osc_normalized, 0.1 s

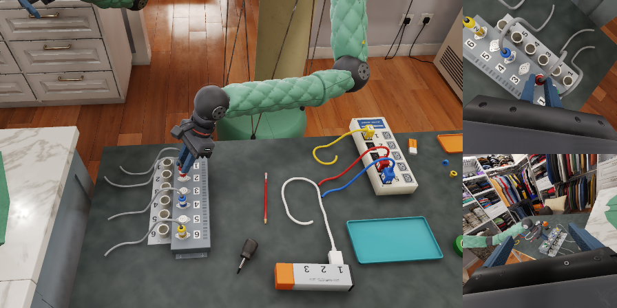R 879 -107 422, 16 98 -11, 98 -17 -13, 110. L 896 297 90, 45 -16 -88, -34 -94 0, 19. Camera 1288 761 855, -51 -39 -77, -61 79 1

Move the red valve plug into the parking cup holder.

[-0.004, -0.003, 0.002, 0.000, 0.000, 0.000, -1.00, -0.004, -0.003, 0.090, 0.000, 0.000, 0.000, 1.00]
